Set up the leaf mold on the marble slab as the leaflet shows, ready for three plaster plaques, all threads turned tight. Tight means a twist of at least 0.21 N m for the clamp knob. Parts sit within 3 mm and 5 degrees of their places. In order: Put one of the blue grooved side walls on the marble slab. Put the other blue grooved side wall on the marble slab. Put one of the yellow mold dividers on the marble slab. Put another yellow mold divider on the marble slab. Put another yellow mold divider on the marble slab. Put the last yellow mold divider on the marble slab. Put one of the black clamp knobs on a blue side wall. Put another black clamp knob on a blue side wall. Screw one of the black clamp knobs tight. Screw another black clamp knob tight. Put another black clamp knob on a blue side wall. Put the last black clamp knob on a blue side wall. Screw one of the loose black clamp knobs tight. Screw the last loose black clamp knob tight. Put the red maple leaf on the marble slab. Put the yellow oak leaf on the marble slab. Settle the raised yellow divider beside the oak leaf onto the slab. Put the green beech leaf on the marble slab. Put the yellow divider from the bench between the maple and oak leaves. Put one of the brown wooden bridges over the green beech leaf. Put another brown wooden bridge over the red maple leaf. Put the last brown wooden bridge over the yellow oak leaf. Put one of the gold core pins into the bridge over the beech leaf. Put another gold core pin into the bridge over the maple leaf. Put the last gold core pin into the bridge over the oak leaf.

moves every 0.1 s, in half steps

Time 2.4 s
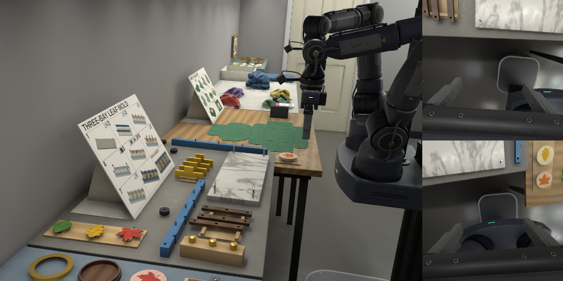C518 R587570608500600500524500597110e648503657 L571586540500600500524500597110e645507526

R502498501 L502498501
R502494501 L502494501
R502480501e500482500 L502480501e500482500
R504462501e502464501 L503462502e500464500
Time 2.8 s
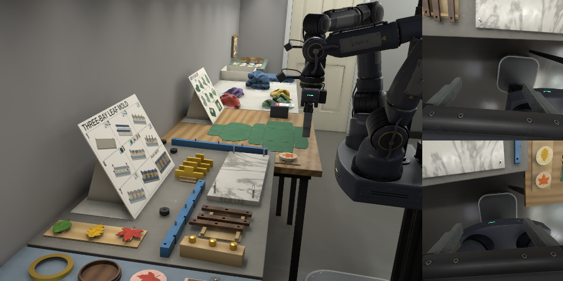C518 R587568608500600500524500597110e648502657 L570583540500600500524500597110e645507526

R504448501e502452501 L503448502e503454500
R503448502e500456500 L504448501e503456500
R502452501e500456500 L502450501e503456500
R502456501e500456500 L502454501e500456500
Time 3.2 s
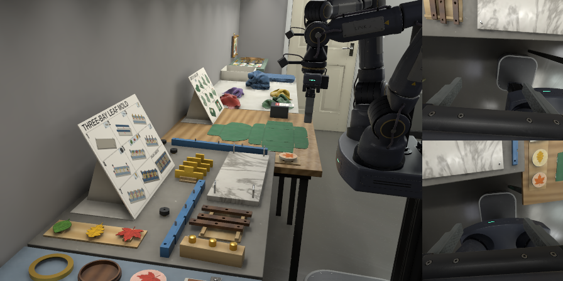C518 R587557608500600500524500597110e648493657 L571573540500600500524500597110e645497525

R502466501e500456500 L502464501e497456500
R502482501e500470500 Le497470500
hold
hold
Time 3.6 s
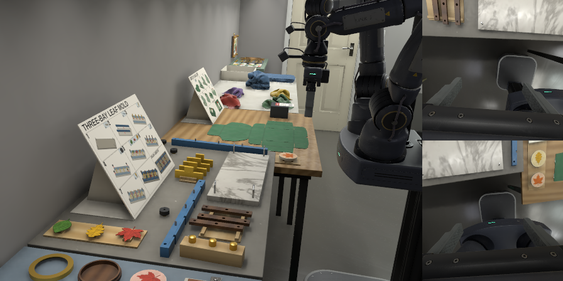C518 R587554608500600500524500597110e648486657 L571570540500600500524500597110e645491526

hold
hold
hold
B503504500
B510512501
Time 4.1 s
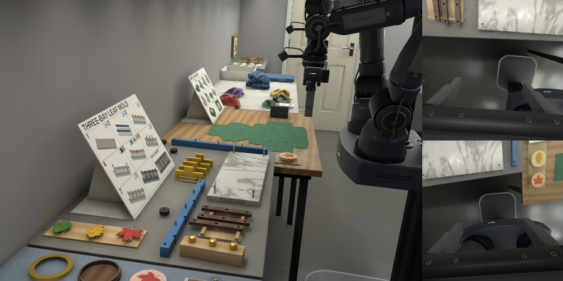C518 R587554608500600500524500597110e648487656 L571569540500600500524500597110e645491525

B518522503
B525531504
B531539504
B536545505
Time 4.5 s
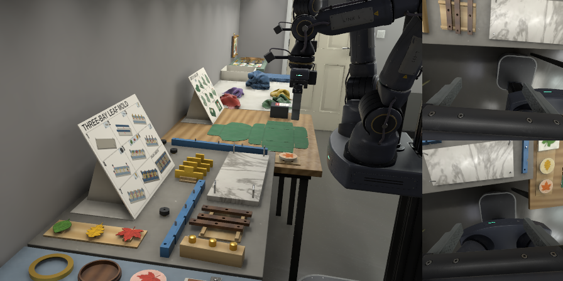C518 R573554597500600500523500597110e636487647 L557569528500600500523500597110e634491516

B540550506
B542552506
B543554506
B542553506
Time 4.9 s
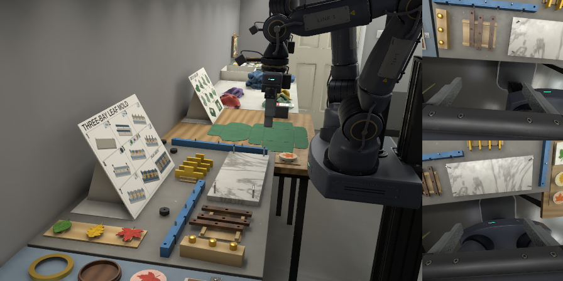C518 R553554580500600500522500598110e613487630 L538569512500600500522500598110e613491499

B540550506
B538546505
R505498504 B533541505
B527534504
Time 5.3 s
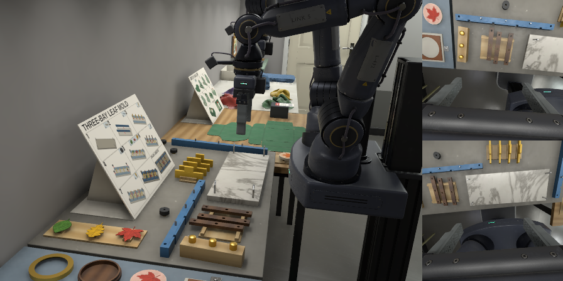C518 R532554562500600500520500598110e593487614 L518570493500600500520500598110e595491483

B520525503
B513516501
hold
hold
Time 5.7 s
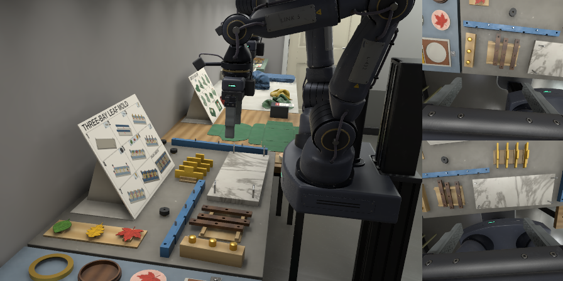C518 R527554557500600500520500598110e586486609 L513570488500600500520500598110e588491477

hold
hold
hold
hold
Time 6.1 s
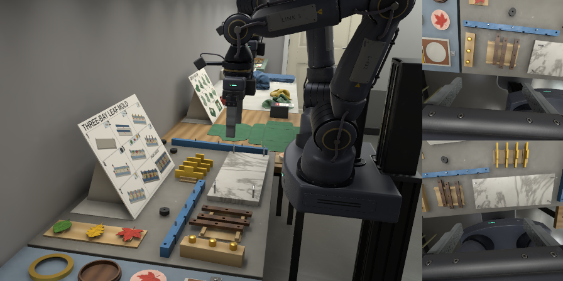C518 R527554557500600500520500598110e586487608 L513569488500600500520500598110e588491477

hold
R502504501500498500460 L500502500500504500460
R490526500500482500460 L483524492500522500460
R474552497500462500460 L464550484500546500460
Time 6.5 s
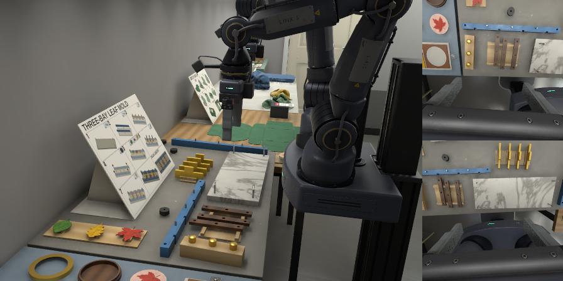C518 R526558557500600500512500599103e585487608 L511573487500600500529500596105e586491477

R458580498500444500500 L444574474500568500500
R448598497500434500460 L434586468499580502460
R447604496499428502460 L432590467499584502460
R448606495499426502467 L429594467500588503460
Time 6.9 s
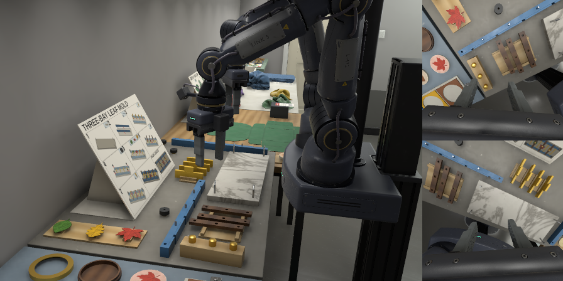C518 R515578556500600500465500594048e573490603 L497591481501600500576499565047e567491479

R450602496499428502500 L431592468500586503500
R450602496500428500500 L432592467499586502500
R448604495500426500500 L431592468499588502500
R448604495499426502500 L434590471500584503500
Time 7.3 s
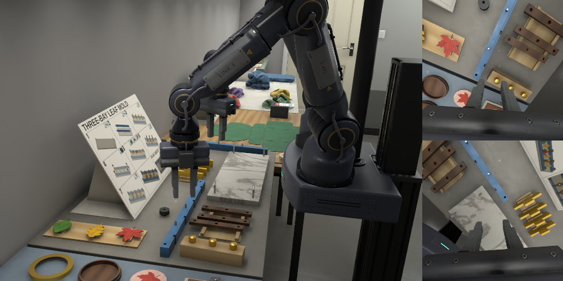C518 R505597555501600500427500569036e556498598 L485608475501600500599499517029e544499478

R450602496499426502500 L449580477500568503500
R454598497499430502500 L465570483499548502500
R466588498499446502500 L479560491499526502500
R478572498499466502500 L491552495
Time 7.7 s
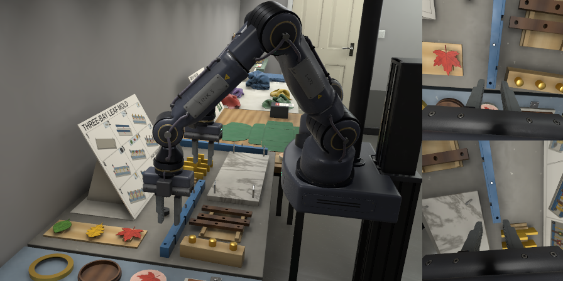C518 R495617554501600500404501528036e541510596 L476624471501600500598499480029e531509474

R490558500499484502500 L500532500
R497548500
R499528502
R500510503
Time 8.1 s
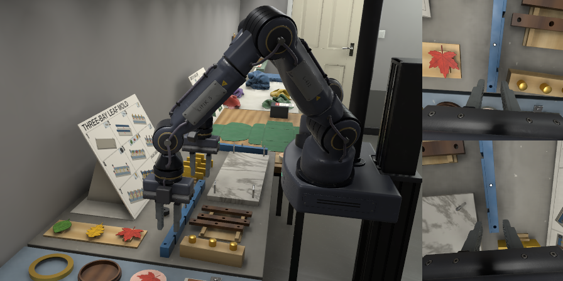C518 R493628554500600500402500521036e535516594 L476628471500600500598500479029e529511473

hold
hold
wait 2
R504498501 L503496502
hold
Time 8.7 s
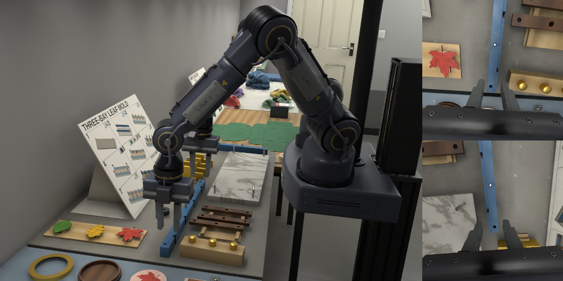C518 R493628554500600500402500521036e535516594 L476628471500600500598500480029e529511474

R504496501 L503496502
hold
R503498502
hold
R502508501 L502508501
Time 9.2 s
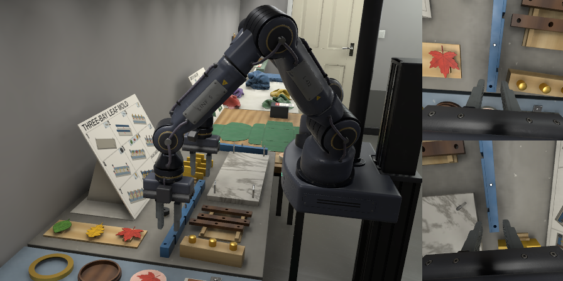C518 R494628554500600500402500521036e536515594 L476628471500600500598500480029e529511474

R502524501 L502524501
R500540503 L502538501
R500544503 L502542501
R502542501 L502540501
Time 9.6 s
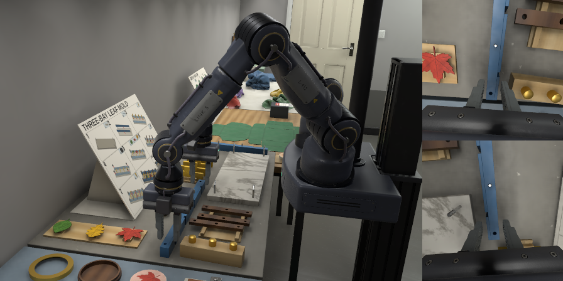C518 R493636554500600500402500521036e533519592 L476636471500600500598500480029e525515473

R502538501 L504536501
R502528501502498501500 L504526501
R502512501 L502512501
L502502501
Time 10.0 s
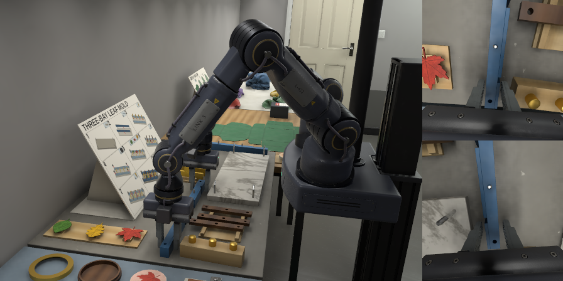C518 R493641554500600500402500520036e531523590 L476640471500600500598500480029e522518473

hold
R502498501500500500464 L503498502500500500471
hold
hold
hold
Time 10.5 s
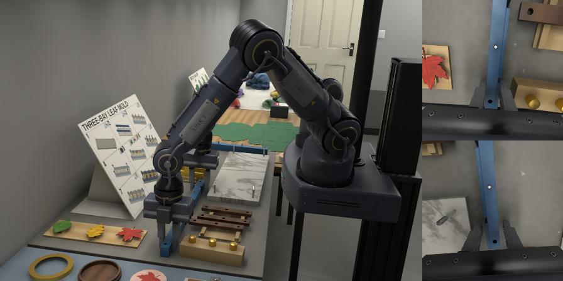C518 R493640554500600500402500520036e531523590 L476640471500600500598500480022e522518473

hold
hold
hold
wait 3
R503470502 L502468501
